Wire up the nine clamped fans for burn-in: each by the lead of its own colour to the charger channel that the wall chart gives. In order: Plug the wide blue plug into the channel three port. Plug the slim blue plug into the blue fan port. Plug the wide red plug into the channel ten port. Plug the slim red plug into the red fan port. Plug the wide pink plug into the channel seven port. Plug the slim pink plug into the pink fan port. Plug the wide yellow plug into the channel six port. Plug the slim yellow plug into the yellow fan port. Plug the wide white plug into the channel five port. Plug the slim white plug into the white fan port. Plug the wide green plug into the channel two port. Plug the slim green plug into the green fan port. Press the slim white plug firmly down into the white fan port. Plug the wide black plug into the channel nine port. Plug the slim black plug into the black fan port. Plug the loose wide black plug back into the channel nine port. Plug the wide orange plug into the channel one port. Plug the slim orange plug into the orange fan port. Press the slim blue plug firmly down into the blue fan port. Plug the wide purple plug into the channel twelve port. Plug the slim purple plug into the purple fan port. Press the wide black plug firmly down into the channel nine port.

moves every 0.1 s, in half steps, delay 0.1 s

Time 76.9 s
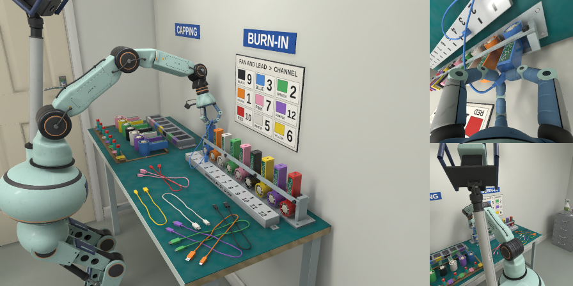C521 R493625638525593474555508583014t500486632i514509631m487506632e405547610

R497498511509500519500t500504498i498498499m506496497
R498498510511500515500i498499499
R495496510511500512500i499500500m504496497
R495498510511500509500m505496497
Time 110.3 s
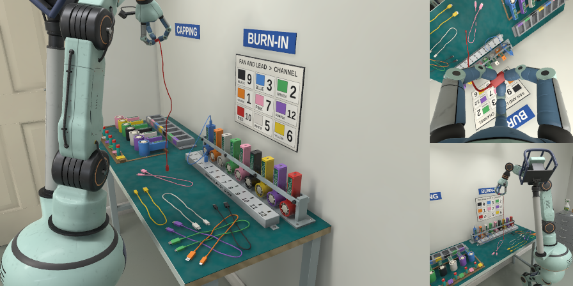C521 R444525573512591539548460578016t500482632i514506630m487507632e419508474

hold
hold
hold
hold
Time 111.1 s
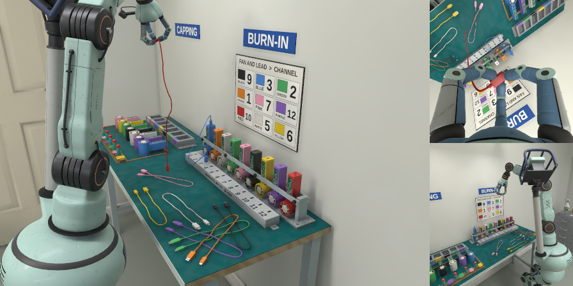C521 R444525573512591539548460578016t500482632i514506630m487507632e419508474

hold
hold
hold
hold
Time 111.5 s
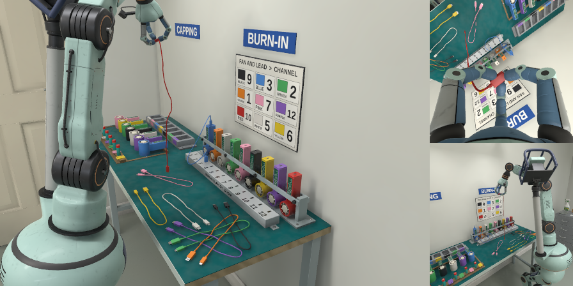C521 R444525573512591539548460578016t500482632i514506630m487507632e419508474

hold
R516502485499500501500
R533508467496500501500
R550514448493500501500
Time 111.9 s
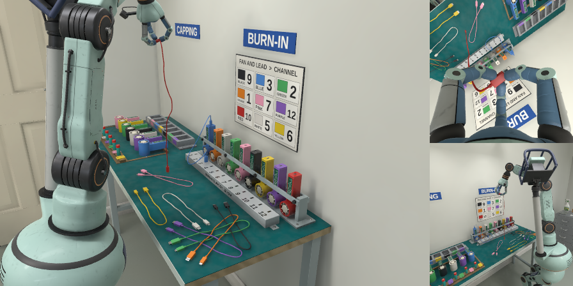C521 R447525571512592538549461578016t500482632i514506630m487507632e419508473

R562520435491500502500
R574526424487502504500
R581534417484502504500t500504498m504496497
R581552426484500504500t500505498i497497497m505495496
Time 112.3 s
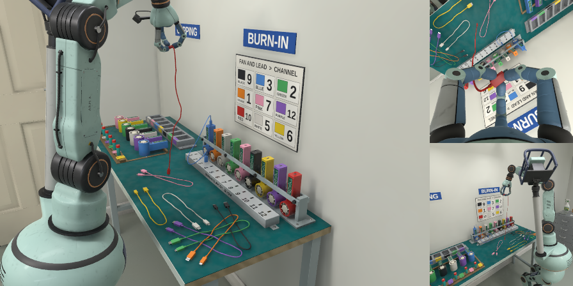C521 R461530556509594532550468581016t500482632i514506630m487507632e417507468

R572572439483500505500
R558592460480500505500
R549612477479500503500
R540620488479502503500
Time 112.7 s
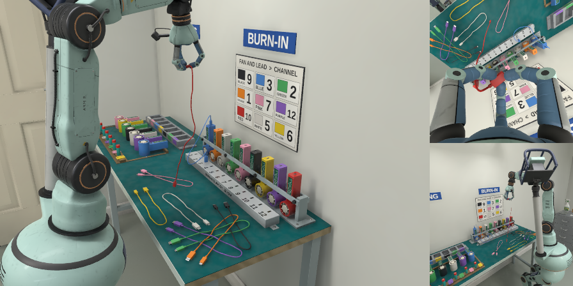C521 R474544545506597522550478584016t500483632i514506630m487507632e415507469

R537618490481502503500
R537618490484500504500
R536618489484500504500
R537620487486500502500
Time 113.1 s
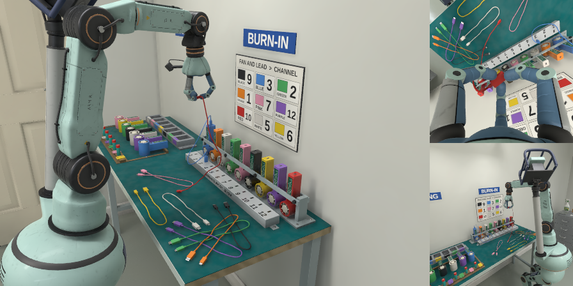C521 R483574542502600507551493586016t500483632i514506630m487507632e420508475

R539620486490500501500
R537616469492500497500
R532610452492500491500
R529606443491502487500
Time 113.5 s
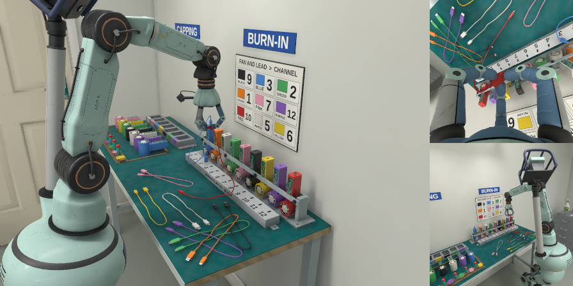C521 R492600536502600498551501586016t500483632i514506630m487507632e428511482

R532608440488502484500
R538608444487502482500
R545606448487502482500
R562596462488502481500
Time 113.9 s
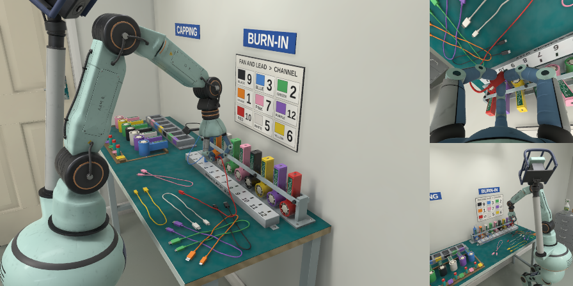C521 R499623523512599489553503585016t500483632i514506630m487507632e434513485

R584584479488502481500
R603568500488500484500
R610558516491500487500
R591558519495500491500
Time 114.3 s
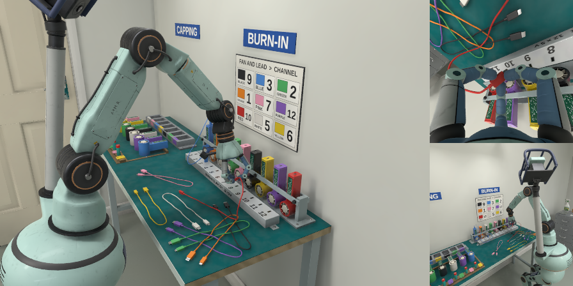C521 R519641520522596481554505584016t500483632i514506630m487507632e448522494

R563560515497500494500
R538554511
R519542509502500496500
R508524506t500504498i498498498m504496497
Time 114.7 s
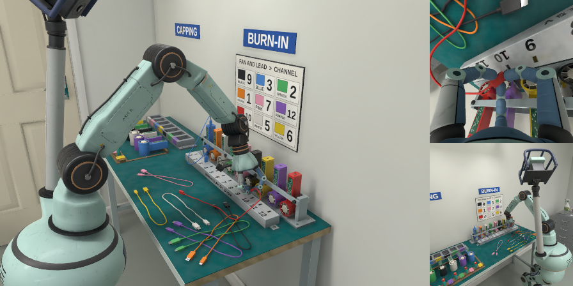C521 R531653523525595479554505584016t500483632i514506630m487507632e461534501

Ri499499499m503496498
Rt500503498m502497498
hold
hold
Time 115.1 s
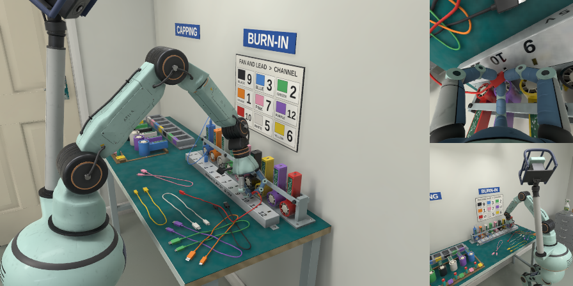C521 R531655523526594479554504584016t500483632i514506630m487507632e463536502

hold
hold
hold
hold
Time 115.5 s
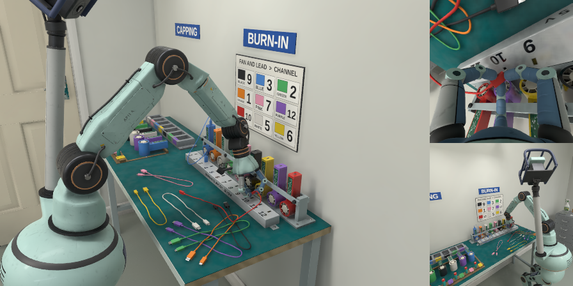C521 R531655523526594479554504584016t500483632i514506630m486507632e463536502

hold
R506506495497496503500
R507510490496494504500
R507512493497496503500t500503499m503496497
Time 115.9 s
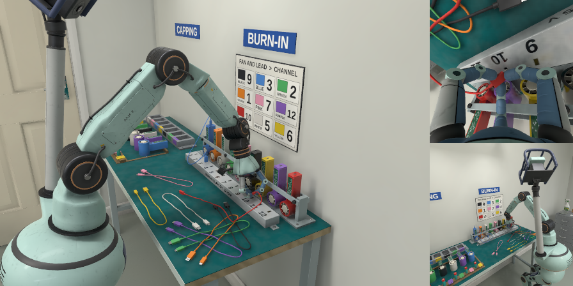C521 R532655523525594479553505585016t500483632i514506630m486507632e463536502

R506510497499498501500
R503508497497498503500
R499504499495500507500
R497502500494500511500
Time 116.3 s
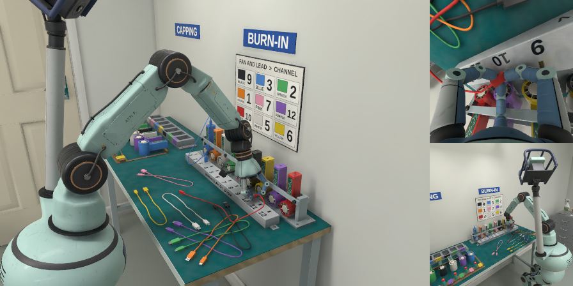C521 R533658522523594477551509586016t500483632i514506630m486507632e465538502

R497500506491500514500
R497496511491500514500
R497494514492500512500
R495496513494500508500t500503498i498501500m506496496
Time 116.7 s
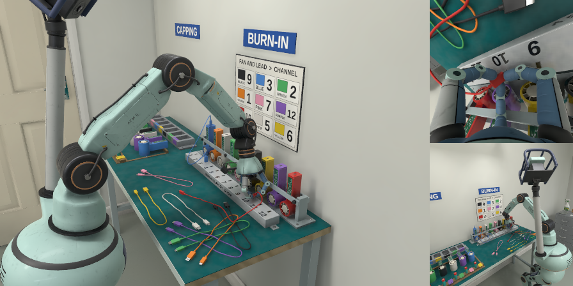C521 R532657522515595472550517585016t500483632i513506629m486507632e467541504

R495496513497500506500t500504498i497501500
R494498514m507496496
R495500513
R497500508m506496496
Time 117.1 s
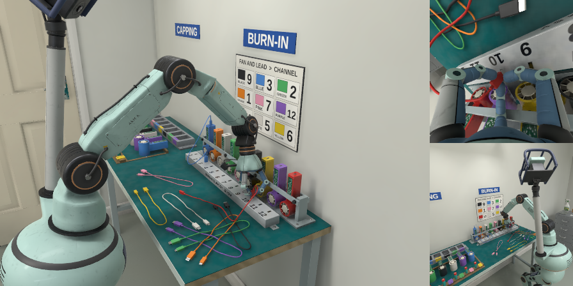C521 R531656525511595469549522584015t500483632i511506629m485507632e468543506

hold
Rt500505498i499499500m506495496
Rt500503499i501500501m504496498
Ri502501502m503497499
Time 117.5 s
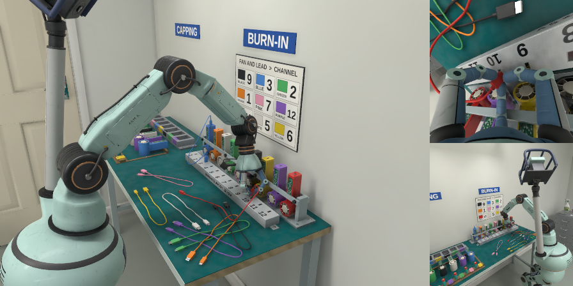C521 R531656526511595469549522584013t500484632i510506629m487508632e467543507

hold
R500502500i501500500m504496497
Rt500504498i498499498m505494496
R501504501m506494496
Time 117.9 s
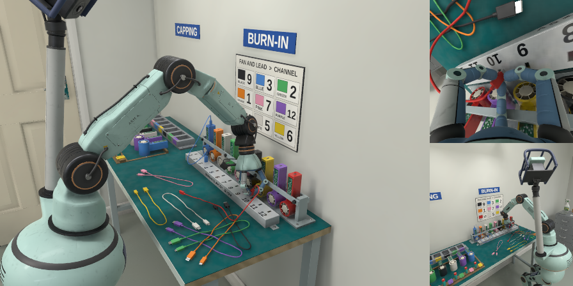C521 R531656526511595469549522584014t500483632i512507630m487508632e467543506

R501504501500494500500
R500504500500490500500t500505497i498499499
R497506500500496500500t500506497i498499499m507494495
R497506500500506500500t500507497i497498498m508493494
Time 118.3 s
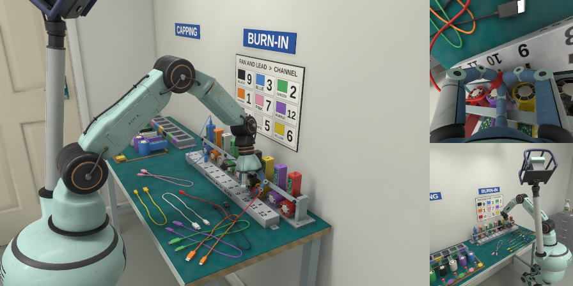C521 R531656526512595470545522586012t500484632i509505629m487508632e467543506

R497508500500512500500t500507496i496498497m509492493
R499508499499514501500t500508495i496497497m510491492
R500508500499504501500t500509495i495497497m512491491
R501510501500494500500i496498498
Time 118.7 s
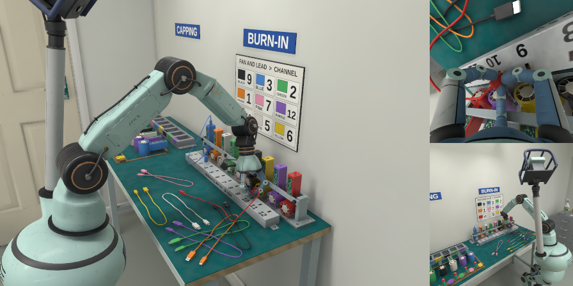C521 R530657526510595469552522583010t500484632i507504627m487507632e468544507

Ri497499499
Ri498499500m512491491
hold
hold
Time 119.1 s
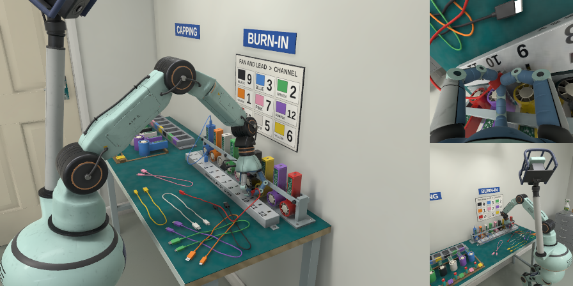C521 R531657526511595469549522584009t500484632i506504626m487507631e468544507

R499502501t500508496i500500502m510492493
R500498503t500507496i501501503m509492493
R501492501t500507497m509492494
R500488500t500506497i501501502m508492494
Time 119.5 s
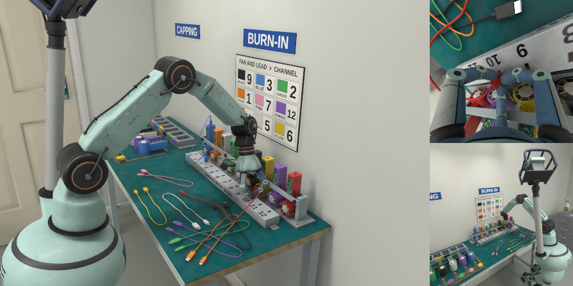C521 R531656526511595469549522584010t500484632i507504627m487507632e468544507

R500490500t500505498i502502502m506493495
R500494500t500504498i504503502m505494495
Rt500503498i502501501m505494496
Ri503501501m503496497
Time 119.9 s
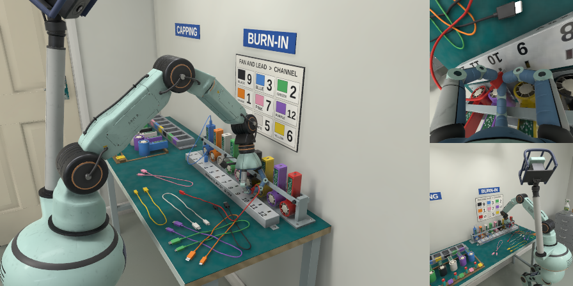C521 R531655526511595469549522584012t500484633i510506630m488508632e467543506

R499500499499500499500t500503498
R499500496502502490500
R497498494505504482500
R496498493505504479500
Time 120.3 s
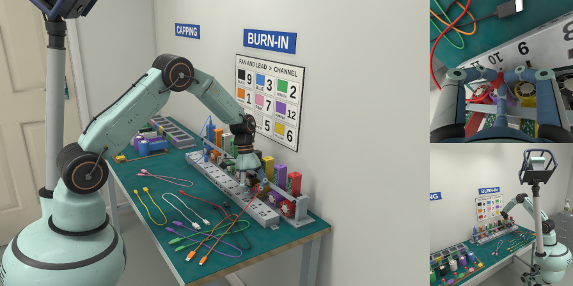C521 R531655526513594469550520584014t500484632i512507630m487508632e466542506

R496498493505504479500
R496500493505506479500
R496498493505506479500
R497498494505502487500
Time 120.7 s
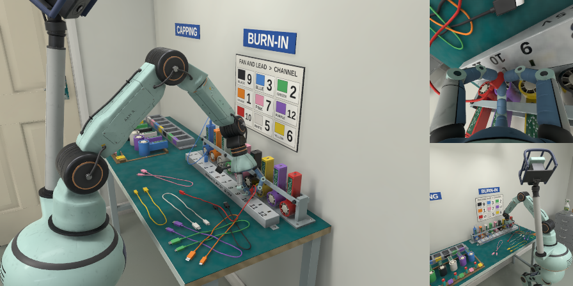C521 R530654524529592473557507582014t500484632i512507630m487508632e462537504

R499500499
hold
hold
hold
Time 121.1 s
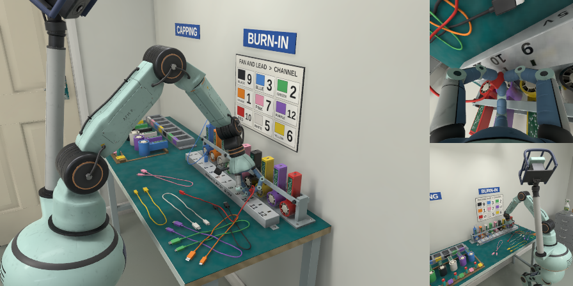C521 R530654524532591474557504582014t500484632i512507630m487508632e461535504

R506506497501500499500
R511510498501498499500
R510512499501498499500
R506510497
R502506496498500504500
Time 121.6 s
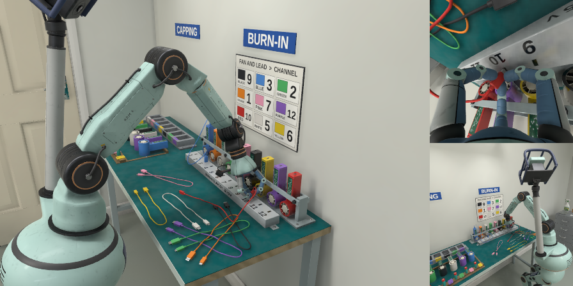C521 R532656523533591475556502583014t500484632i512507630m487508632e462536504

R497504497497498508500
R499504501494500511500
R500502506494500514500
R500502508495500515500i499500500m505495497
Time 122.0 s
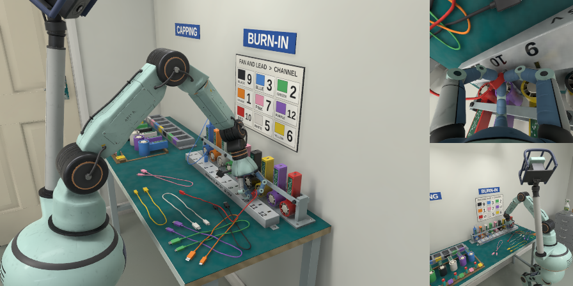C521 R532657523529592473556507583014t500484632i512507630m487508632e464538504

R500500508498500515500
R500500508498500513500i498499499m506495496
R498500510500500508500t500504498m507495495
R497500508503500506500i498498498m508494495
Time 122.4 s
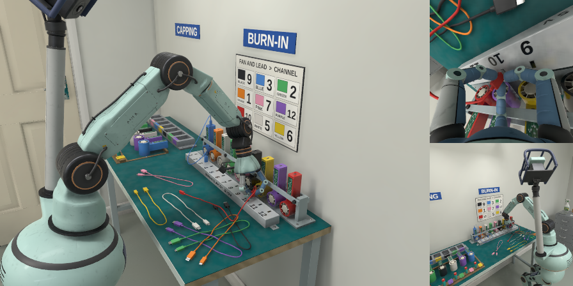C521 R531657524519594471555515582014t500484632i511507630m486508632e466541505

R495502507t500505498
Rm507494495
hold
R499502501
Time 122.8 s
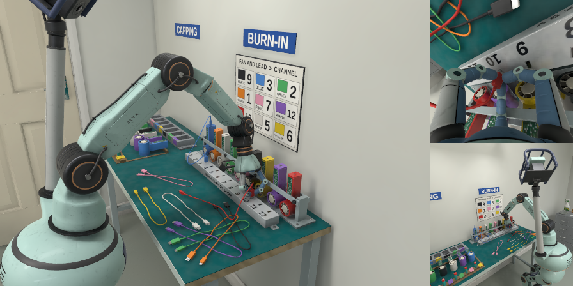C521 R531656526516595472554515583013t500483633i509505628m486508632e466541506

hold
hold
hold
hold
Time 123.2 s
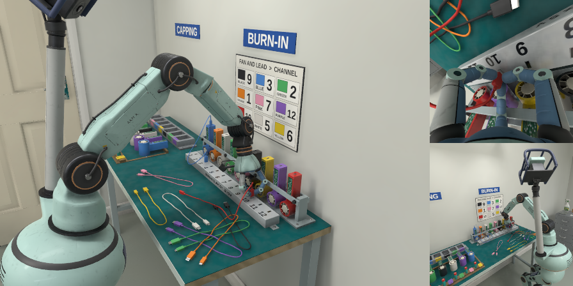C521 R531656526516595472554515583013t500483633i509505628m486508632e466541506

Rt500506497i498499500m509493494
R501504501500498500500t500509494i494497496m513491490
R501506501501494501500m513490490
R499506501501490501500t500511494i495497496m513489489
R497508503500496500500i496498498m513489490
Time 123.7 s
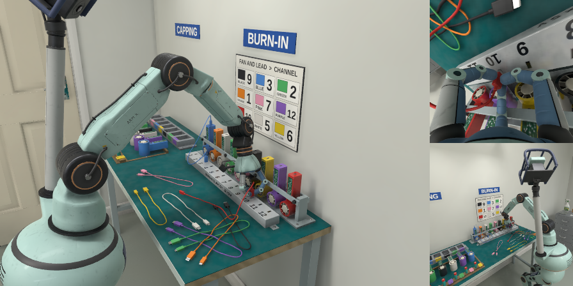C521 R531656526517595473552515584010t500483632i506503627m487508632e466541506

R496508501500506500500
R497510500500512500500
R499512501500514500500
R499512501500504500500
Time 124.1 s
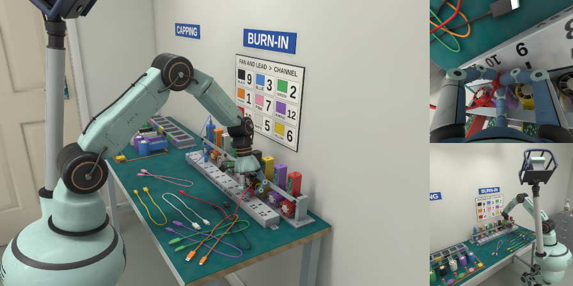C521 R531657525516595472555515582009t500484633i505503627m486508633e466541506

R500512503501494501500
R500510503501494501500
Ri499499499m515490489
hold
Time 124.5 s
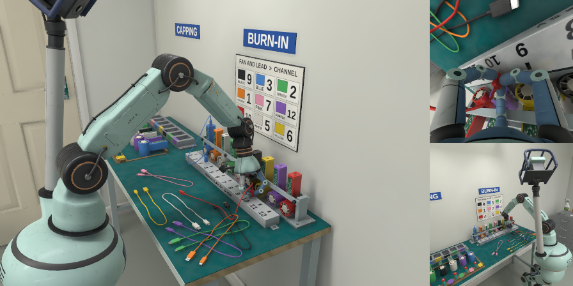C521 R531657526516595472554515583009t500483633i504503626m486507633e466542506

hold
R500510503500496500500t500515490i494496496m520487483
R500510503500492500500t500516489i493495495m521487482
hold
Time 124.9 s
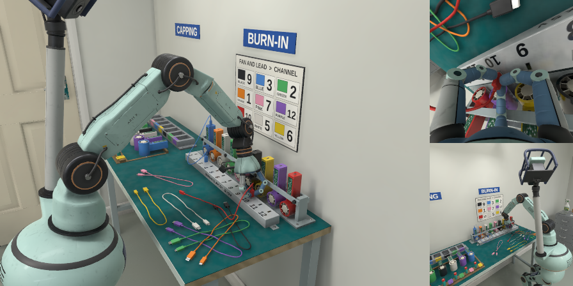C521 R531657525517594472553515584009t500483633i504503626m486507632e466542506

R499512501m521487481
R499512501501506501500
R497512503501514501500
R498512504500508500500
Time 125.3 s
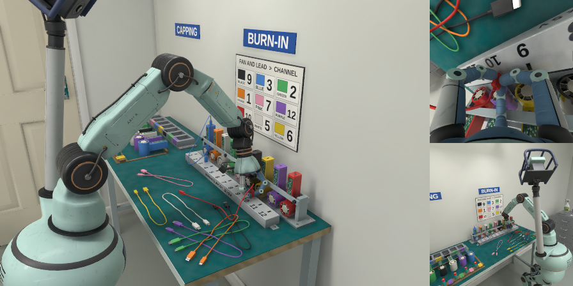C521 R531658525517595472554515583009t500484633i504503626m486507632e466542506

R498512504500498500500
R498510504501496501500
Rt500513492i495497497m517490487
Rt500505497i498499499m506496496
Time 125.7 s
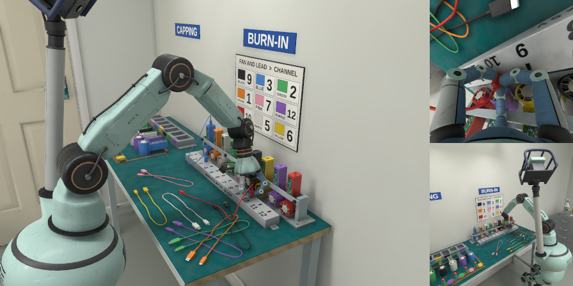C521 R531658525516595472554515583009t500483633i504503626m486507633e467542506

Rt500499500i501500500m499500500
Rt500497500i503502500m497502500
Rt500495500i505503500m496503500
Rt500495500i509505504m496503500
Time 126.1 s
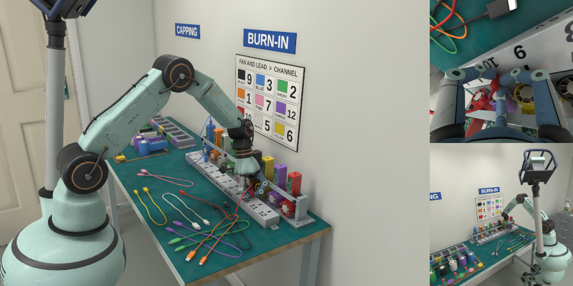C521 R531659526516595472554515583013t500481633i505503626m484508633e467542506

Rt500498499i512507506m498502500
Rt500501500i513507508m500501500
R500500500t500502500i513507508
R500498497i513507507
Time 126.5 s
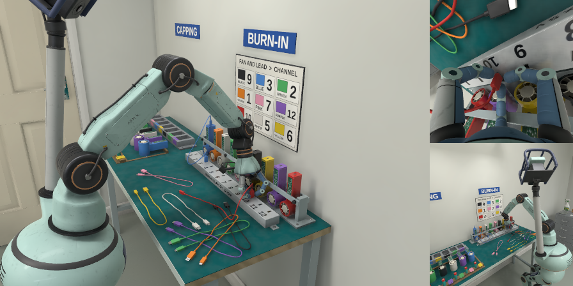C521 R531658526516595473554515583022t500479633i512507629m482510633e467542506

R503492494501498501500i512507506
R506480489514498509500
R508468485528498518500t500506500i499499501m504498500
R508466485529498520500i493496498
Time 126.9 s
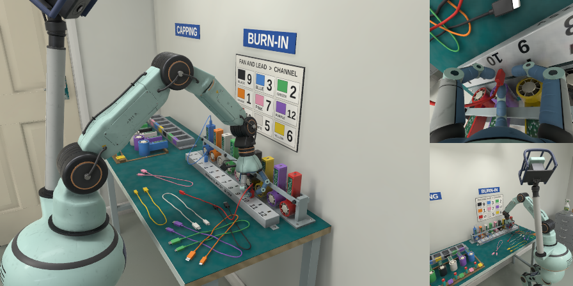C521 R531655525512597480553511584030t500480633i524514636m482510633e466540503

R507472490526498517500i492495497m504497500
R504484496517500509500t500504500i493496498m504497500
Ri494497499m504497500
R500500500501500501500t500504500i495497500m505498500
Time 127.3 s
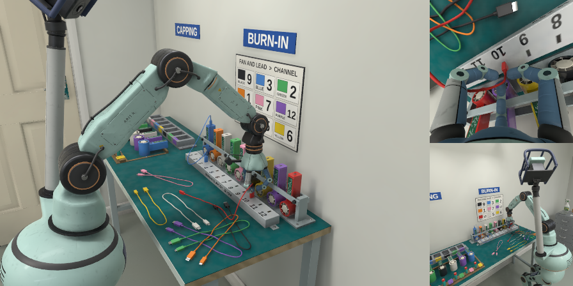C521 R532650523503600495551503586017t500486633i517509633m486508633e467537496

Rt500505500i495497500m505498500
R498502504t500505499i495497499m505498500
R495504507t500505500i499499499m504497500
R495506507t500505500m504497500
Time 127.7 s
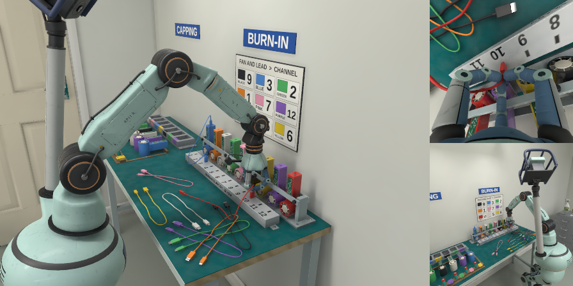C521 R532650523502600496551502586005t500492633i511506633m492505633e467537496

R496508504t500505500m505497500
R497510503t500506499m506496499
R499512501t500504497i495497497m505496495
R501514499t500505496i493496497m506496494
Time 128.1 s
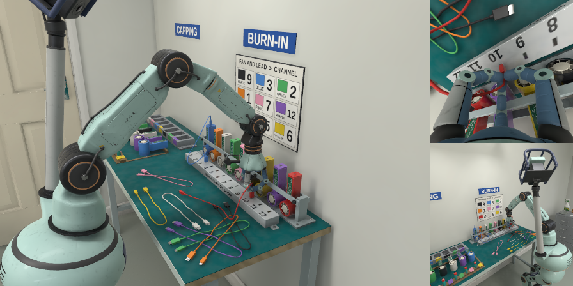C521 R531651525502600496551502586000t500496634i512507632m495504635e467537497

R502516496m506495494
Ri492496497m507495494
R499514499t500506496i492495497m508494494
Ri491495496m509494493
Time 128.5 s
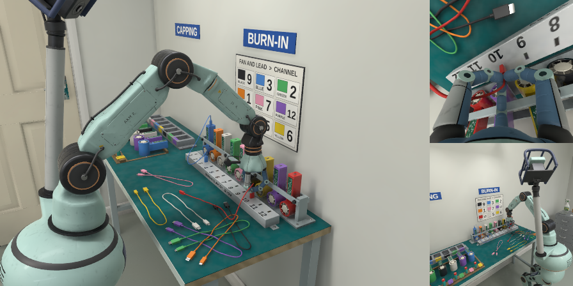C521 R532652524502600496551502586000t500495633i512507631m495504634e468538497

Rt500507495i490495496
Rt500508495i490494495m510493492
hold
Rt500509494i488493494m512493491
R501510499t500506495i490495495m509494492
